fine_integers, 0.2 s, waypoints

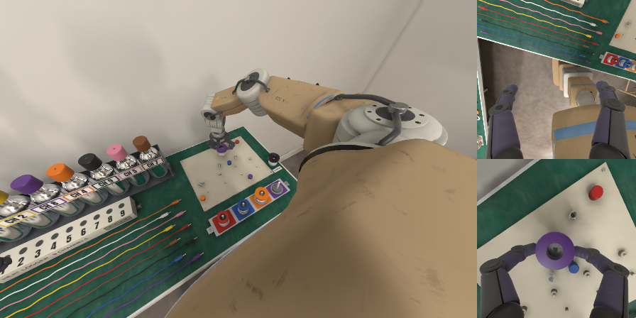R 505 -437 50, 15 -19 -97, -79 -61 0, 51, tips 0 -36 137, 0 31 133. L 295 183 448, 0 0 -100, 0 -100 0, 126, tips 0 75 146, 0 -74 147. Base. Head -49 51. Camera 69 -59 664, 41 -48 -77, -76 -65 0
50513,-43691,5049,27046,-13310,3322,5082,0,-3612,13672,0,3129,13319,29460,18303,44784,-31415,-12,40,12610,0,7455,14602,0,-7400,14657,0,0,0,-8609,8828

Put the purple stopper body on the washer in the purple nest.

48448,-43818,8454,25863,-15204,3154,3587,0,-2612,13272,0,1829,12819,29446,18282,44802,-31422,-11,15,12610,0,7455,14602,0,-7400,14657,-2,3,0,-8599,8823
